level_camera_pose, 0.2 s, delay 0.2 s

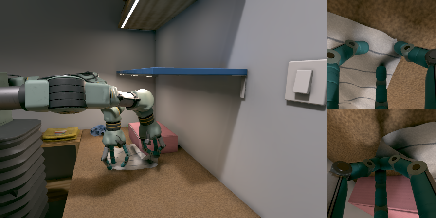R -30 326 815, 22 94 27, -84 4 54, 0, tips 0 -8 144, 6 0 141, -9 4 143. L -197 369 793, 1 100 1, -53 2 -85, 43, tips 0 30 147, 25 -15 147, -25 -15 147. Base. Camera 385, 0 17 99, 100 -1 0
R493581454522594527416504554000t500500500i500500500m500500500 L451592448501600501447502415043t500500500i500500500m500500500 B500500500

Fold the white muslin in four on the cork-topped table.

R493581454522594527416504554010t500516491i481492486m523488484 L451594448501600502447502415043t500501501i499500500
